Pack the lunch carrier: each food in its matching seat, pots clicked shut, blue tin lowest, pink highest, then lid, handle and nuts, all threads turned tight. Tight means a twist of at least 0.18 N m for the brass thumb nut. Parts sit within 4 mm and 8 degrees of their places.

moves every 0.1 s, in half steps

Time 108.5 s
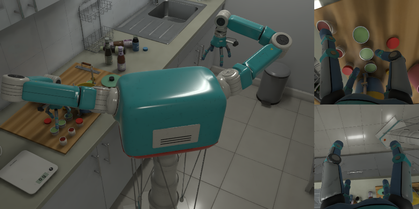C541 R582716599500600500402500478126t500427623i572500623m500572623r428500623e643677563 L383769536500600500401500488054t500534623i591500613m500466623r408500612e373677475

L502518500
L502532500
L502540500
L502540500498500500500
L502532500
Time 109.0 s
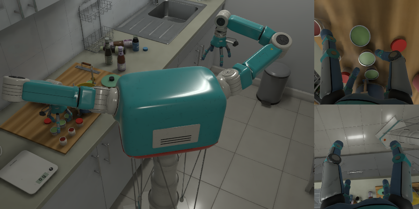C541 R582716599500600500402500478126t500427623i572500623m500572623r428500623e643677563 L383777537500600500401500488054t500534623i590500614m500466623r408500612e371681479

L502520500t500495500i506500495m500505500
L500508498
L500502498t500494500
Lt500494500m500505500
Lt500494500m500504500
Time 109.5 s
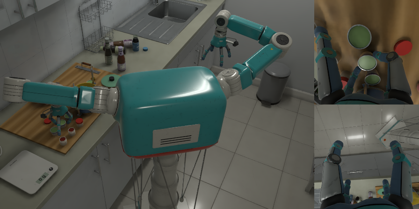C541 R582716599500600500402500478126t500427623i572500623m500572623r428500623e643677563 L383781537500600499401500488044t500528623i595500609m500471623r408500612e370683480

Lt500494500m500505500
Lt500499500m500501500
Lt500496498m500506498r496500497
Lt500493497i497500503m500511496r499500499
Li494500505r503500502
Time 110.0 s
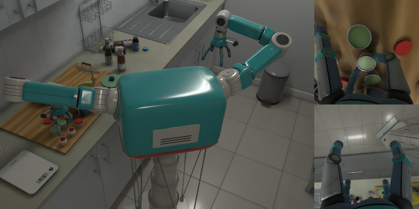C541 R582716599500600500402500478126t500427623i572500623m500572623r428500623e643677563 L383781537500600499401500488037t500524623i596500609m500473623r406500611e370683480

Lt500493497i493500505m500511496r506500504
L500490498i494500504r505500504
L500476500i495500504r506500504
L501450506500504500500i494500504r506500504
L501422516500512498500
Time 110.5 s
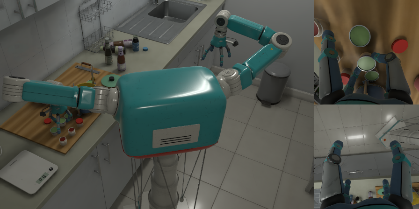C541 R582716599500600500402500478126t500427623i572500623m500572623r428500623e643677563 L383776537500600499401500489036t500524623i587500616m500474623r415500617e371681479

L502400528500520498500r506500503
L501390543500528500500i495500503r505500503
L501388551498534500500i495500503r505500503
L504388556498538500500i496500502r505500502
L509392561498540500500r503500501e496494540
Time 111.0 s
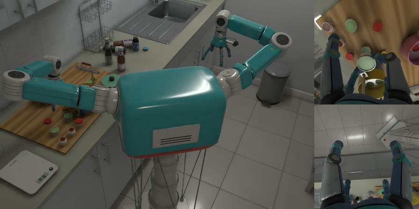C541 R582716599500600500402500478126t500427623i572500623m500572623r428500623e643677563 L384747548499600499401500516036t500524623i579500621m500474623r422500621e372677480

L518396564498540500500
L530408567498538500500i498500501r501500500
L546434564498534500500
L556464560498536500500
L558498551498546500500
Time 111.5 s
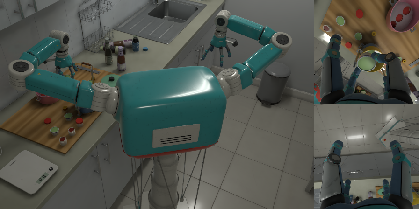C541 R582716599500600500402500478126t500427623i572500623m500572623r428500623e643676563 L393728565498600497413500550036t500524623i577500622m500474623r425500622e372677498

L551530540498558500500
L536560527498574502500
L524580515500576502500e501526526
L516588507500562500500
L509580502500540500500
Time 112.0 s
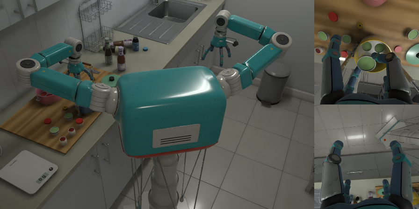C541 R582716599500600500402500478126t500427623i572500623m500572623r428500623e643676563 L402742573495600497453500588036t500524623i576500622m500474623r425500622e373684509

L504562499500518500500
L502538498
L502516498
hold
hold
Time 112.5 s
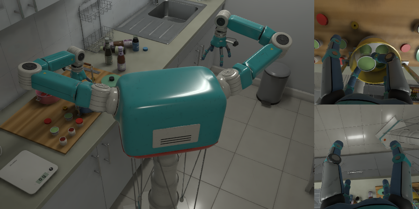C541 R582716599500600500402500478126t500427623i572500623m500572623r428500623e643676563 L403754573495600498464500593036t500524623i576500622m500474623r425500622e373688510

hold
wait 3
L492502500502502500500
L485510499
L489524498500502502500
L498534498
